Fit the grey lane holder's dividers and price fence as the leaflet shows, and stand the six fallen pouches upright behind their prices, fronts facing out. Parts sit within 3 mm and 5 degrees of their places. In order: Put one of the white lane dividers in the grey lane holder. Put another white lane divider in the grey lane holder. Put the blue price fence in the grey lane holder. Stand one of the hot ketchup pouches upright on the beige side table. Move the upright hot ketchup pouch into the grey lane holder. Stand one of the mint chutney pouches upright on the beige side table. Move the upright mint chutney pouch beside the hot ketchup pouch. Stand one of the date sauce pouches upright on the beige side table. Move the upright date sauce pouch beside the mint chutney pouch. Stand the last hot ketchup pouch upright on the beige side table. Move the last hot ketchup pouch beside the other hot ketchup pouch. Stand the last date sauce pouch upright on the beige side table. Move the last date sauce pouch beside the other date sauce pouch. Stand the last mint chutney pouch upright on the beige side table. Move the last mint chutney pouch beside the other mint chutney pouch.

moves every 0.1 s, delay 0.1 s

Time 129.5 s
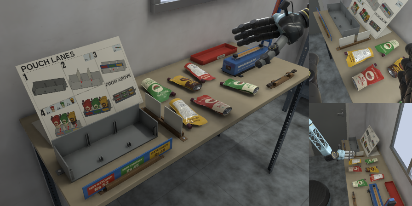C534 R582584461414551494487489598152t500408676i530590678m500590678r470590678e658451403

hold
R496502498499501497500t500503500i500497500m500497500r500497500
R490505496497503492500t500507500i500493500m500493500r500493500
R483508494495504487500t500510500i500490500m500490500r500490500
R479510493495505484500t500511500i500489500m500489500r500489500
R478511493495507483500t500509499i500490499m500490499r500490499
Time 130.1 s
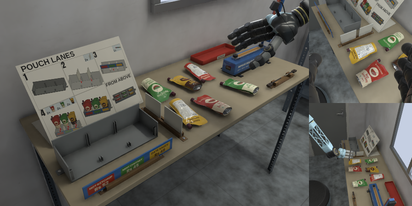C534 R576588459424564495491497600139t500417677i530580679m500580679r470580679e650448399

R478511493496508484500t500508499i500490499m500490499r500490499
R478511493497509485500t500506500i500490500m500490500r500490500
R478511493498509486500t500506500i500489500m500489500r500489500
R478511492499510487500t500507500i500489500m500489500r500489500
R478512491500510489500t500508500i500488500m500488500r500488500
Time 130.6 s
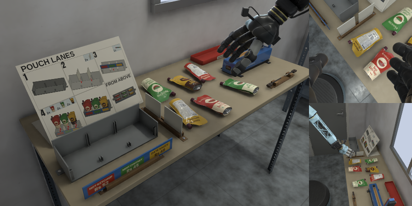C534 R565595455443582501507504600112t500428676i530563678m500563678r470563678e637444393

R479512492501511490500t500509499i500488500m500488500r500488500
R479512492502511491500t500509499i500488500m500488500r500488500
R478512492503511492500t500509500i500488500m500488500r500488500
R478513492503511493500t500510500i500488500m500488500r500488500
R478513492503512495500t500510500i500488500m500488500r500488500
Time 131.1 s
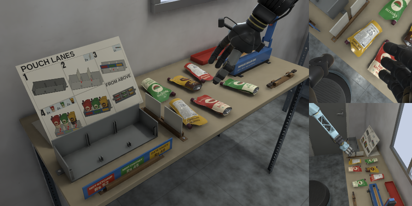C534 R554602451458590513527498596083t500439676i530546678m500546678r470546678e624444389

R479513491504512496500t500511500i500488500m500488500r500488500e477503496
R479513491504512497500t500510500i500488500m500488500r500488500e476504498
R478513491505512498500t500511500i500495500m500495500r500495500
R478513492505512499500t500511500i500495500m500495500r500495500
R480513492506511500500t500512500e485509511
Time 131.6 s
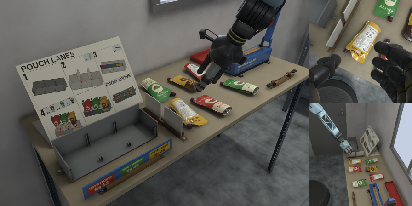C534 R543609447467590529548490587055t500454676i530533678m500533678r470533678e612447389

R480514492506511502500t500512500e489512518
R479514492506511503500t500502500i500498500m500498500r500498500e491514523
R479514492505510504500t500508498i500495499m500495499r500495499
R480513492506510505500t500502500i500501500m500501500r500501500
R480514492506510507500i500501500m500501500r500501500
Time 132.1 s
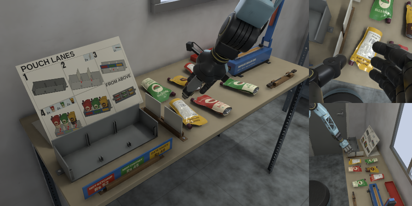C534 R532616443469584544565485575040t500465675i530528678m500528678r470528678e605454400

R479514492506509508500t500507499i500498500m500498500r500498500
R480514492505509509500t500501500i500501500m500501500r500501500
R480514492505508510500t500502500i500499500m500499500r500499500
R481514492505507510500i500502500m500502500r500502500
R483512493504506510500
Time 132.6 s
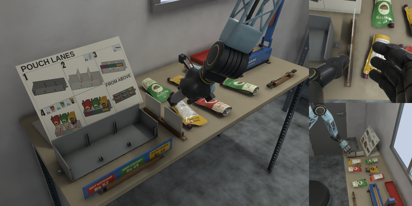C534 R521623439464575556578490562038t500467675i530529678m500529678r470529678e595467412

R489508495503505508500
R495504497
R499501499
hold
hold
hold
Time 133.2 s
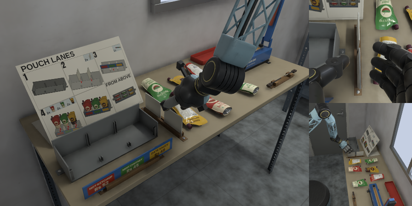C534 R518625438462570560581495558039t500467676i530530678m500530678r470530678e592472416

R501506501t500501500i500499500m500499500r500499500
R501512501t500505500i500495500m500495500r500495500
R500516501500499499500t500508500i500492500m500492500r500492500
R500516501t500502500i500499500m500499500r500499500
R500515501t500508498i500496499m500496499r500496499
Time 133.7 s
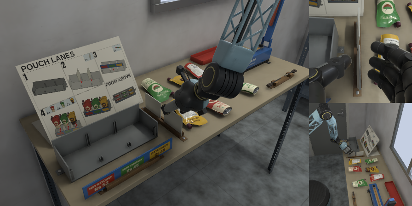C534 R518631438462571559580494559029t500473676i530525678m500525678r470525678e589477419

R501516501t500501500i500499500m500499500r500499500
R500517501t500504500i500495500m500495500r500495500
R500517500
R500516500t500503501i500496501m500496501r500496501
R500514500t500504500i500496500m500496500r500496500e495516510
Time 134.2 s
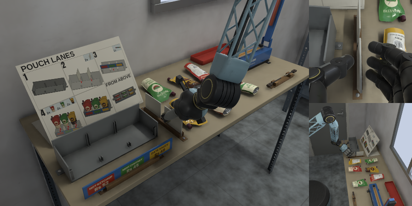C534 R518640439462571560581494559021t500476675i530521678m500521678r470521678e585485424

R500509500t500504500i500496500m500496500r500496500e498510507
Ri500498499m500498499r500498499e500504503
Rt500510496i500494498m500494498r500495498
Rt500501500i500498500m500498500r500498500
Rt500503501i500497501m500497501r500497501
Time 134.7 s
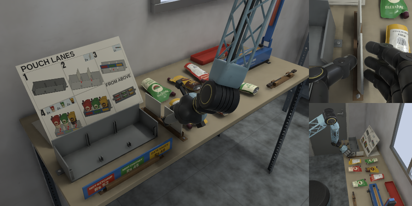C534 R518642439462571560581494559008t500484674i530515677m500515677r470516677e585488426

Ri500498501m500498501r500498501
Rt500502501i500496500m500496500r500496500
Rt500504500i500495500m500495500r500495500
Rt500505500i500495500m500495500
Ri500496500m500496500r500496500
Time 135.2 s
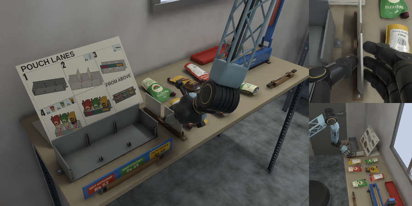C534 R518642439462571559581494559002t500486676i530511678m500511678r470511678e585488426

Rt500499500i500499500m500495500r500495500
Rt500507496i500496498m500496498r500496498
Rt500515493i500493497m500493497r500493497
Rt500521489i500490495m500491495r500492495
Rt500520490r500492496
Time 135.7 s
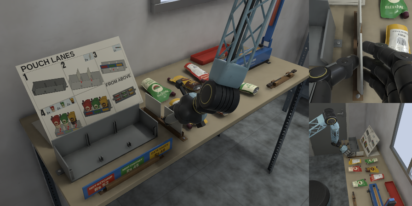C534 R518642439462571559581494559000t500487675i530510678m500509678r470509678e585488426

Ri500490496m500490496r500491496
Rt500519491m500490496
hold
R500498500
R500489500
R500478499
R497467496
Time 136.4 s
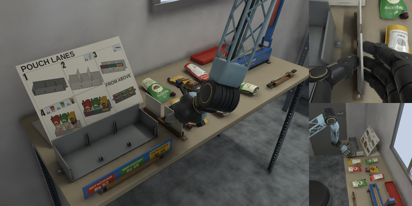C534 R518639439462571560581494559000t500488675i530509677m500509678r470509677e586484424

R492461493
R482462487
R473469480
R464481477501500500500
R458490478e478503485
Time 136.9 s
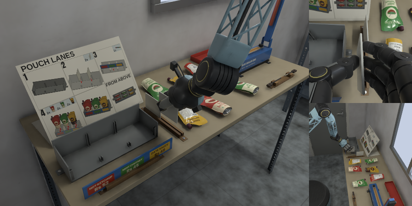C534 R509622432462571560580494559000t500488675i530509677m500509678r470509677e586470409

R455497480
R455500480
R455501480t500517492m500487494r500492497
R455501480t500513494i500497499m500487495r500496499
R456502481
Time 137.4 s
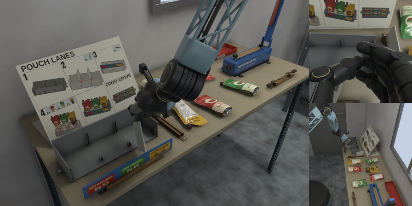C534 R485621421462570560581493559000t500495672i530500674m500512678r470501674e571477404

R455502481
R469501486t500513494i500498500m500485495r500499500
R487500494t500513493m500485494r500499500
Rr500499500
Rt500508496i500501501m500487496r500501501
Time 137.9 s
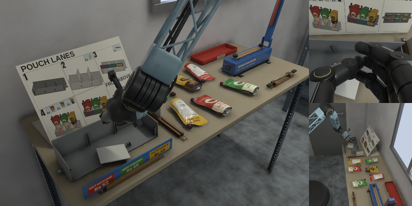C534 R470621415462570560581493559000t500496673i530498674m500513679r470499674e564482400

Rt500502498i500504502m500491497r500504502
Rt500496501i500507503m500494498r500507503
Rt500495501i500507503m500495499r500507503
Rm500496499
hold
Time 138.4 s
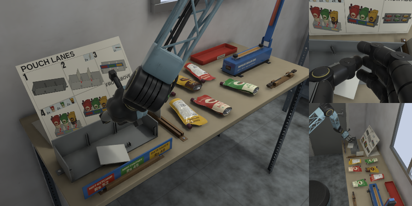C534 R470621415462570560580493559000t500491674i530504677m500511679r470505677e564482400

R500500499500497500500t500491502i500510502m500506500r500510502
R500499498499492499500t500470503i500528503m500527502r500528503
R501499498498488499500t500456502i500544501m500544500r500543501
R501499498498486499500i500535500m500536499r500535500
R501500497498486499500t500471498m500521498
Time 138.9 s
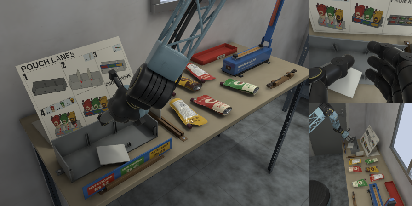C534 R470621414455571554572493569055t500461678i530536680m500540681r470536680e568479403

R500500497497486498500i500515498m500512498r500515498
R500500497497486498500i500510499
R500501498497486497500r500507499
R500502497497486497500t500499501m500501500
R499502497497487496500t500500501
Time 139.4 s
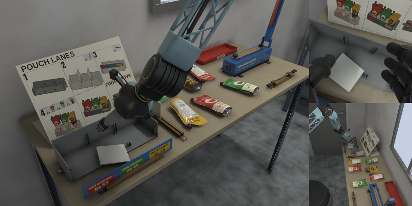C534 R470622412447575540554494584093t500440676i530556678m500557678r470556678e573477406

R500502498497487496500t500501500
R499502497497487496500
R499503498497487495500
R499503498497487494500
R499503497497487494500
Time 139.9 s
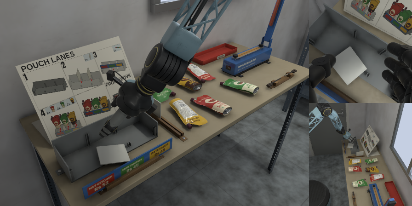C534 R469623410446581522530495595092t500441676i530557678m500557678r470557678e576474404

R499503497498487494500
R499503498499490495500
R499502497499493496500
R499502499499495497500
R499502499500495497500
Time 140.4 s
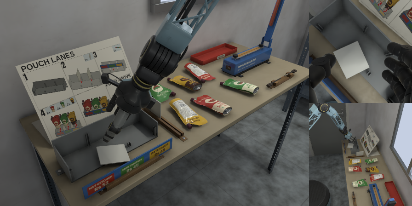C534 R469625408450586509511496599092t500441676i530557678m500557678r470557678e569470390

R499502498500494497500e478498457
R498501497500493496500e477500455
R498502497500492494500e479503463
R500505498501491493500
R499506499501490492500
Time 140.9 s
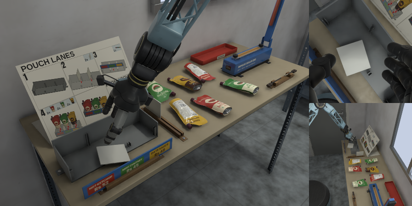C534 R468627407457590502497496600092t500441676i530557678m500557678r470557678e559471372

R499506497501489492500
R498506496502489491500
R499507497502489491500
R498507497502489491500
R498506497502490491500
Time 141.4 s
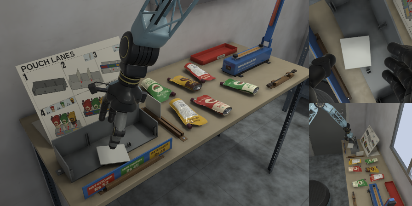C534 R468630406469595498479495598092t500441676i530557678m500557678r470557678e551475363

R498505498502491492500
R499504498502494495500
hold
hold
hold
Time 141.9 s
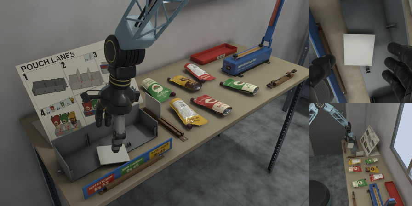C534 R468632405480598497466496594092t500441676i530557678m500557678r470557678e546481357

hold
R499508500
R498516499
R498522499
R497523499500499500500
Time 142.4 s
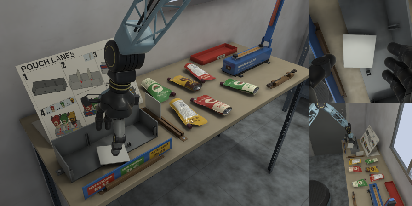C534 R467638404481598497466496594092t500441676i530557678m500557678r470557678e543484359

R497522499e489516502
R498520499500500500500e491514501
R498515499
R499511499
R499509500
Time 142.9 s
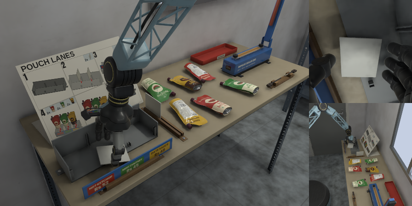C534 R466648404481598497465496594092t500441676i530557678m500557678r470557678e539491360

R499510499
R498510499
R498508500
R499504500
hold
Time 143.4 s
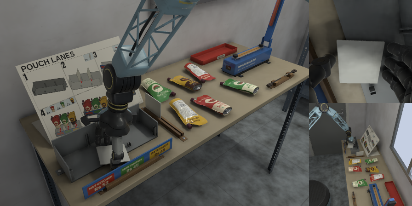C534 R465652404481598497465496594092t500441676i530557678m500557678r470556678e537493361

hold
Rt500501501i500499500m500499500r500498501
Rt500505501i500495500m500496500r500494501
Rt500505500
Ri500495500m500496500r500495500
R500502499t500504500i500495500m500495500r500495500
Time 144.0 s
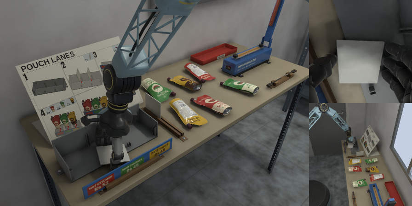C534 R465652404481598498465495594085t500445676i530553678m500554678r470555678e537493360

Rt500504500i500495500
Rt500499500i500500499m500495500r500495500
Rt500499500i500501500m500501500
Rr500495500
Rr500495500
hold
hold
Rr500495501
hold
hold
Rr500495500
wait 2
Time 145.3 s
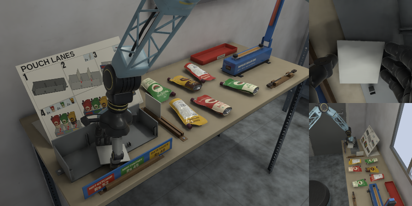C534 R465652404481598498465495594084t500445676i530552678m500552678r470552678e537493360

Rt500503500i500498500m500499500r500499500
Rt500506500i500497500m500497500r500498500
Rt500507500r500497500
Ri500496499m500496499r500496500
Rr500495500
Rm500495499
Rt500506499i500496500
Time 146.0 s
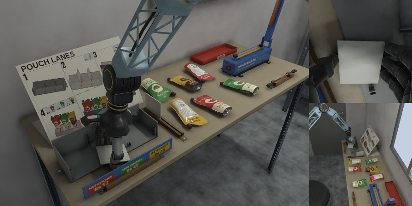C534 R465652404481598498465495594081t500447676i530551678m500551678r470552678e537494360

R501500499m500496500r500495500
R501496500
R502490501
R502484502500500500500
R503481501501500500500t500506500i500495500m500496500r500496500
R504477500t500505500i500495500m500495500r500496500
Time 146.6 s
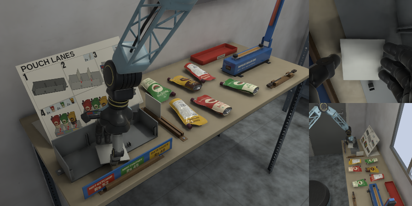C534 R466647404481598498465495594073t500452675i530548678m500548678r470548678e540489359

R504473501t500501500i500499500m500499500r500499500
R503481501t500503500i500497500m500497500r500497500
Rt500505500i500495500m500495500r500495500
hold
Ri500495500m500495500r500495500
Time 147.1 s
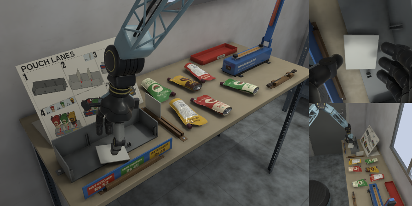C534 R467639404481598498465495594063t500457675i530542678m500543678r470543678e543485357

Rt500504500i500495500m500495500r500495500
Rt500504500i500495500m500495500r500495500
Rt500504500i500495500m500495500r500495500
Rt500504500i500495500m500495500r500495500
Rt500504500i500495500m500495500r500495500
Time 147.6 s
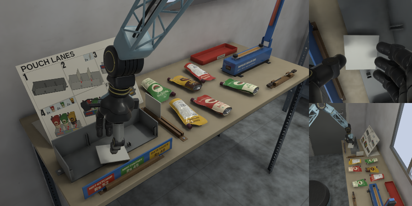C534 R467639404481598498465495594051t500462676i530536678m500536678r470536678e543485357

Rt500504500i500495500m500495500r500496500
Rt500504500i500495500m500495500r500496500
Rt500504500i500495500m500495500r500496500
Rt500504500i500495500m500495500r500496500
Rt500504500i500496500m500495500r500496500
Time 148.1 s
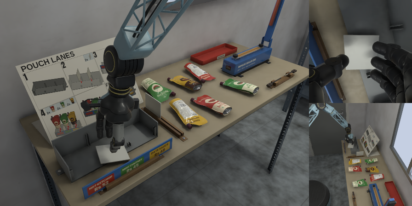C534 R467639404481598498465495594038t500467676i530528678m500529678r470530678e543485357

Rt500504500i500496500m500495500r500496500
Rt500504500i500496500m500495500r500496500
Rt500504500i500496500m500495500r500496500
Rt500504500i500496500m500495500r500496500
Rt500504500i500496500m500495500r500496500
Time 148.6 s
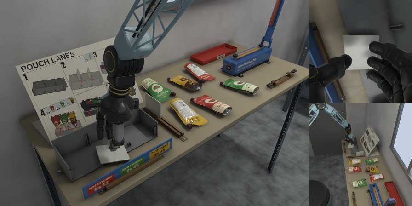C534 R467639404481598498465495594025t500473675i530522678m500522678r470525678e543485357

Rt500504500i500496500m500495500r500496500
Rt500504500i500496500m500495500r500496500
Rt500504500i500496500m500495500r500496500
Rt500504500i500496500m500495500r500496500
Rt500504500i500496500m500495500r500496500
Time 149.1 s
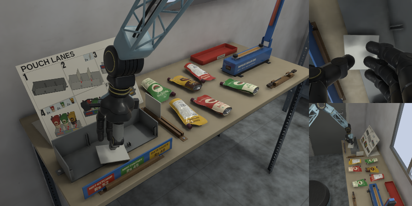C534 R467639404481598498465495594013t500478675i530517678m500515678r470519678e543485357

Rt500504500i500496500m500495500r500496500
Rt500504500i500496500m500495500r500496500
Rt500504500i500495500m500496500r500496500
Rt500504500i500495500m500497500r500496500
Rt500504500i500495500r500496500
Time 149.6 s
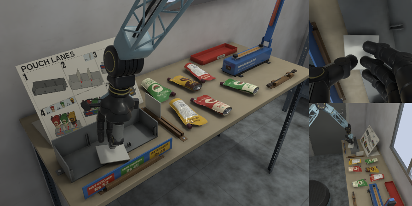C534 R467639404481598498465495594001t500483675i530511678m500508678r470513678e543485357

R500500500t500499500i500505500m500507500r500502500
R499502500t500494500i500510500m500511500r500507500
R498504500500499499500t500491500i500513500m500514500r500511500
R497505500501499498500t500489500i500513500m500513500r500512500
R496505500501499498500t500488500i500512500m500513500r500512500
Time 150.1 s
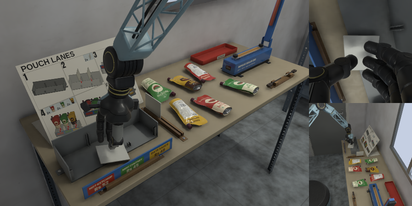C534 R467640404481598498465495593012t500481675i530517678m500516678r470517678e542486357

R496505500500499498500t500487500i500512500m500512500r500512500
R497505500500499498500t500487500i500512500m500512500r500512500
R497505500t500487500i500512500m500512500r500512500
R497505499501500498500t500487500i500512500m500512500r500512500
R497505500501499498500t500488500i500512500m500512500r500512500
